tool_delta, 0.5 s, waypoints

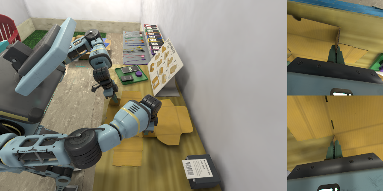R 65 676 445, -2 100 -1, -1 1 100, 2. L -123 677 667, 32 95 0, -1 0 100, 2. Base. Camera 1582, 5 68 73, 100 -7 0

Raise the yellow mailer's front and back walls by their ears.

R522498498500451500498 L473498505501556499498 B500500500
